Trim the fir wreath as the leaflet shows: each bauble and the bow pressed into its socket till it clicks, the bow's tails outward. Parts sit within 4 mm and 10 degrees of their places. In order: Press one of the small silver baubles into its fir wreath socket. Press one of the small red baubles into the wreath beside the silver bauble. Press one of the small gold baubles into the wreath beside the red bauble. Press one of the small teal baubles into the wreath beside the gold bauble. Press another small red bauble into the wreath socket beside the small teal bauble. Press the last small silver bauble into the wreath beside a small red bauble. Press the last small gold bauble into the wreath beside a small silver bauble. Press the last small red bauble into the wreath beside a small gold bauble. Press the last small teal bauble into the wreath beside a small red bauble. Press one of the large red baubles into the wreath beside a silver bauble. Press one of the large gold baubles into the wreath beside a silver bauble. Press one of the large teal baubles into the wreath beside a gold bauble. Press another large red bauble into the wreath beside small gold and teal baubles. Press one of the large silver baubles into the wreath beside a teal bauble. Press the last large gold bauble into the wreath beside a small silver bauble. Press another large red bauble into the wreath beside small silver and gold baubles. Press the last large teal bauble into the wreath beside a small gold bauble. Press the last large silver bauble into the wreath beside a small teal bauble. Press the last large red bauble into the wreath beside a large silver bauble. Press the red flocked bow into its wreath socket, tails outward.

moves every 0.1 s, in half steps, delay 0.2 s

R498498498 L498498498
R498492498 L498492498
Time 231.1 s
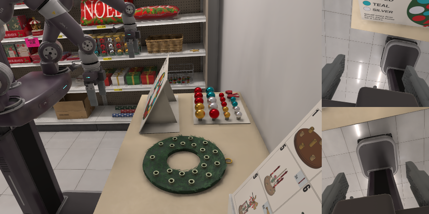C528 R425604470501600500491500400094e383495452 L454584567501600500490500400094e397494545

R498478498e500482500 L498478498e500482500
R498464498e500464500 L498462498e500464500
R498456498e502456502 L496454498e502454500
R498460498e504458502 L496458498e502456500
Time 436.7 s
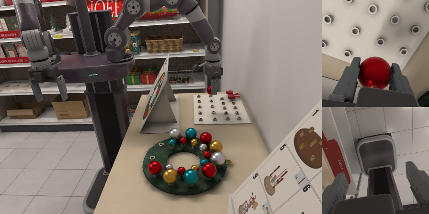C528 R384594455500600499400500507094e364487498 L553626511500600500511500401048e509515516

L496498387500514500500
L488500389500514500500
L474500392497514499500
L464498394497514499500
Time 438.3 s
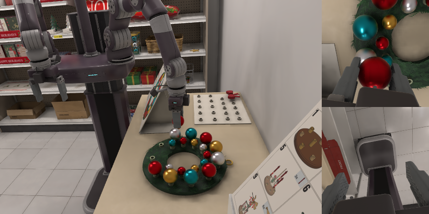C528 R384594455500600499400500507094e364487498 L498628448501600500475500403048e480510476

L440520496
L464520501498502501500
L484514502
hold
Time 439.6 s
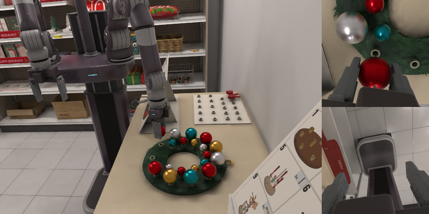C528 R384594455500600499400500507094e364487498 L487639447500600500472500404048e475518469

L499520503
L499516503
L497514503
L498512501
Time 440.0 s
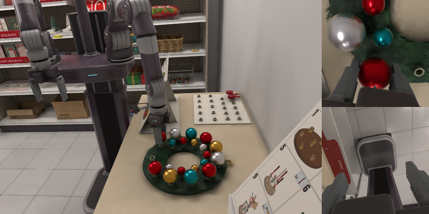C528 R384594455500600499400500507094e364487499 L488645447500600500472500404048e476522467

L498508501
hold
hold
hold
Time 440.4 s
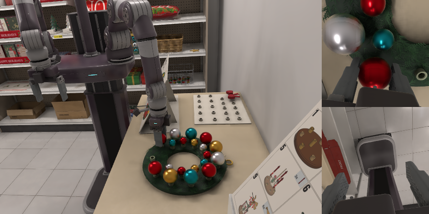C528 R384594455500600499400500507094e364487498 L488646447500600499472499404048e476523467

L499502503500500500514
L499500503500500500509
hold
L498496501
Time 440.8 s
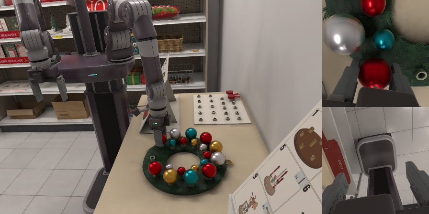C528 R384594455500600499400500507094e364487498 L488647447500600499472499404059e477524467

hold
L497496503
hold
hold
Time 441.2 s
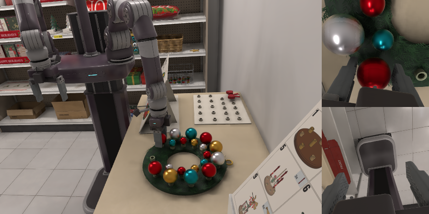C528 R384594455500600499400500507094e364487499 L488647447500600499472499404057e476523467

hold
hold
hold
L500498504
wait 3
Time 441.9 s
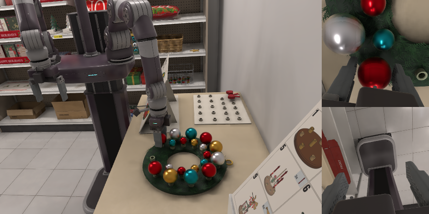C528 R384594455500600499400500507094e364487498 L488647447500600499472499404057e477523467

L498480501
L501460502
L519444505500496500500
L540438510500488500500
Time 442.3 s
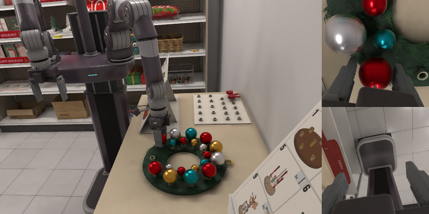C528 R384594455500600499400500507094e364487498 L488644447500600499472499404057e476520468

L569446516500480500500
L592460522499474498500
L605478532499468498500
L605490538499466498500
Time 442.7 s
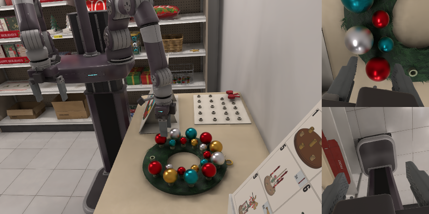C528 R384594455500600499400500507094e364487498 L501632450501600498485498401057e482513475

L602496546499464498500
L599496553499464496503
L597496561499462496500
L591498567499462496495
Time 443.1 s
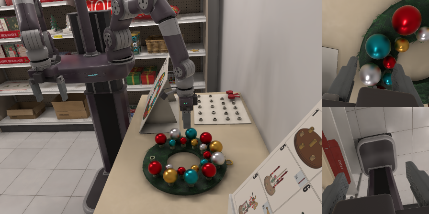C528 R384594455500600499400500507094e364487498 L520631457501600498507498400058e493515483

L587500573500462496500
L583500579500460496500
L577500586499460496500
L572498590499462496500
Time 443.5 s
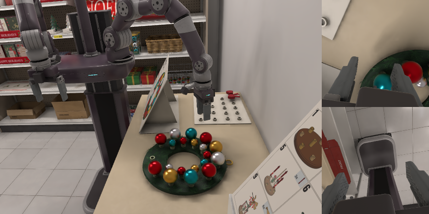C528 R384594455500600499400500507094e364487498 L539631471503600497533496406055e503518493

L566498592500462496500
L564498595500462496500
L559498599500460496500
L555500601500460496500
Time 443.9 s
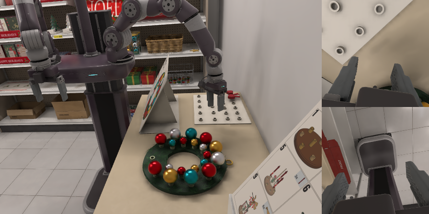C528 R384594455500600499400500507094e364487498 L554631489506600497558495419055e509520505

L553500602500462496500
L549500603499464498500
L548500604499462496500
L548500606500462496500
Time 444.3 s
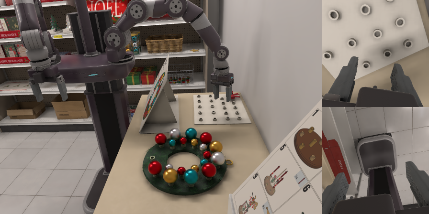C528 R384594455500600499400500507094e364487498 L566631510508600498578493437055e514524518

L546498606500462496500
L546500606500462496500
L546502606500462496500
L543508603501464497500
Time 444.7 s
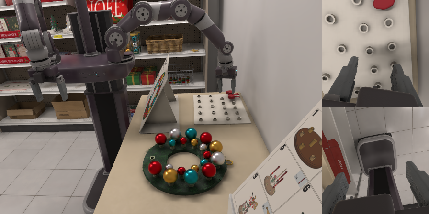C528 R384594455500600499400500507094e364487498 L576631531510600499591491461055e517531530

L539520594501468497500
L535532577500472496500
L524536549500482496500
L510532524501492497500
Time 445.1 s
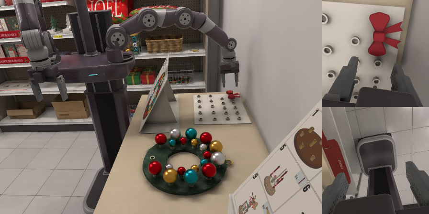C528 R384594455500600499400500507094e364487498 L585634552510599501598490484055e520544540

L501520508
L499506503501498497500
hold
L497498499
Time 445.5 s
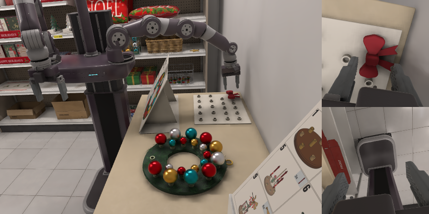C528 R384594455500600499400500507094e364487498 L587640557511599502599489490055e520551541

L497502499
L495512498496500500500
L491524499494500500500
L492534501494502500500
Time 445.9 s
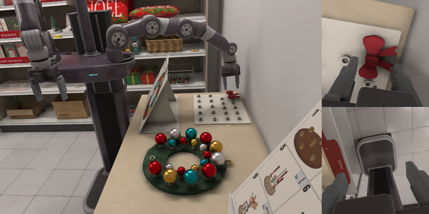C528 R384594455500600499400500507094e364487498 L587640556512599502599488490055e520552542

L494536500
L496530500
L497518499
L497508499
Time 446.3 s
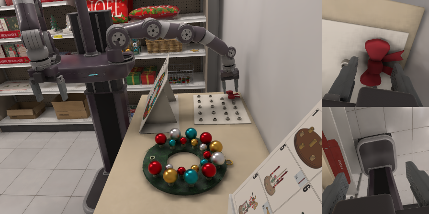C528 R384594455500600499400500507094e364487498 L586648557511599498599488490055e520559543

hold
hold
L499496498499500498460
L497496499499500498460
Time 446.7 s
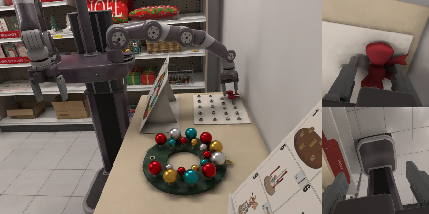C528 R384594455500600499400500507094e364487498 L586650557512599498599488490055e520560543

L497498499500500500460
L497498499500500500476
L497498499
hold
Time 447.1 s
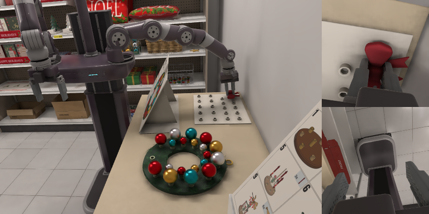C528 R384594455500600499400500507094e364487498 L586650557512599498599488490023e520560543

hold
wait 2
L497498497
hold
hold
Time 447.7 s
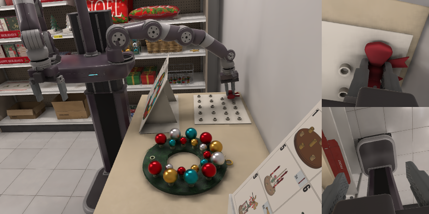C528 R384594455500600499400500507094e364487498 L586650556512599498599487490023e520559543

hold
L496476500503500501500
L494452496504502500500
L489428483507510502500
L480422465506520504500
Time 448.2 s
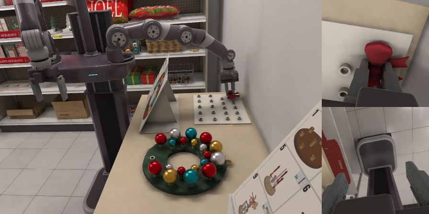C528 R385594455500600499400500507094e364487498 L586647556512599499599488490023e520554542

L471430449506530504500
L466448436503536503500
L466464432501540504500
L466474432501540504500
